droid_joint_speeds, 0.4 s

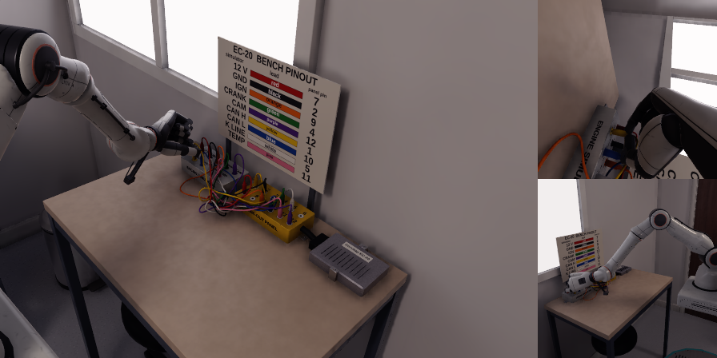R joints -28 50 92 31 -36 -75, 820 312 77, 80 -35 -49, 42 91 2, 0, tips 19 56 153, 27 76 155, 9 64 89, -15 60 80, -31 59 73. Torso joints 582. Base. Camera 57 -570 778, 65 51 -57, 65 -76 6

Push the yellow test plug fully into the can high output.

[0.00, -0.14, 0.03, 0.04, 0.11, -0.11, 1.00, -0.002, -0.003, 0.002, -0.001, 0.003, 0.002, 0.000, 0.000, 0.000, 0.000, 0.000, 0.000, 0.000, 0.000, 0.000, 0.001, 0.000, 0.000, 0.000]
